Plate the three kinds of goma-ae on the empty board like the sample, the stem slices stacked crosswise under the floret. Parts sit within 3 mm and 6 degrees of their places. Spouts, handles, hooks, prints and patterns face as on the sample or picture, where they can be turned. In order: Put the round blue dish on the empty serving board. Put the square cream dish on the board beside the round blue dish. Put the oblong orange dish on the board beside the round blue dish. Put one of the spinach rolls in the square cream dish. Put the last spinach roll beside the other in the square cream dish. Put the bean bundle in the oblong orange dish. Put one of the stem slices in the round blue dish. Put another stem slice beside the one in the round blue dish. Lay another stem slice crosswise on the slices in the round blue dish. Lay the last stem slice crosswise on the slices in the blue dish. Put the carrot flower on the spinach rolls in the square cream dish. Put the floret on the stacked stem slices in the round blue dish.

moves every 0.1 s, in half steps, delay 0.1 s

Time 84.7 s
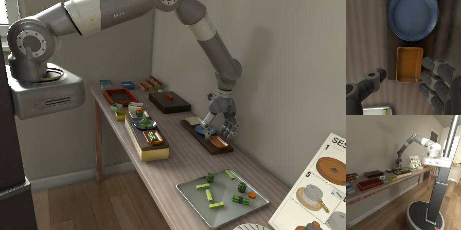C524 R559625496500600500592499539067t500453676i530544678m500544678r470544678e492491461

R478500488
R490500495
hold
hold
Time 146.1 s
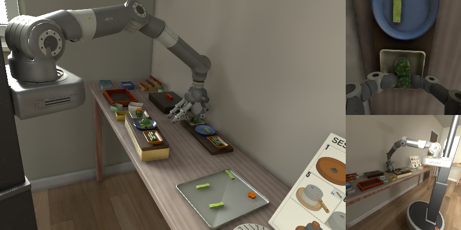C524 R539635552500600500408500460021t500477658i530625657m500522660r470624657e463516514

Ri500494506r500493506
Rt500501499i500493506m500498499r500493506
Rt500502500i500493505r500494505
hold
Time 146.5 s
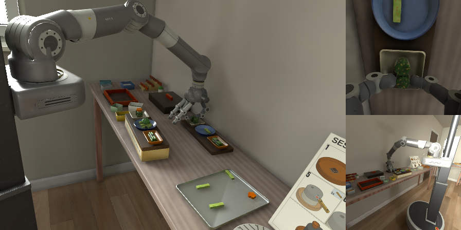C524 R539635552500600500408500460022t500476657i530619662m500521660r470618663e463516514

hold
Ri500498501
R501498501i500499501r500499501
R501500504
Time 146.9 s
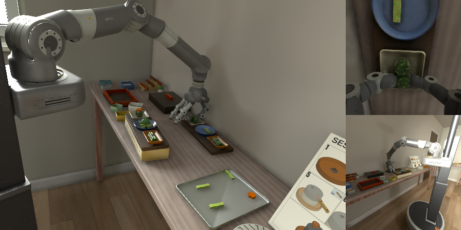C524 R539635552500600500408500460021t500476658i530614665m500521660r470615665e463516514

hold
Ri500499501r500502499
hold
Rr500503498
hold
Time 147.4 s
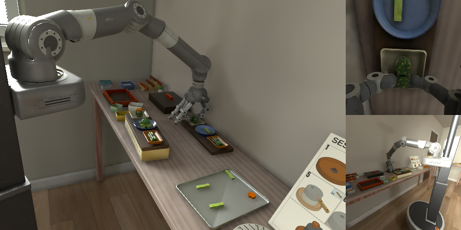C524 R540635552500600500408500460021t500477658i530613666m500521660r470616665e463517514

hold
R500498500m500498500
R501498501
hold
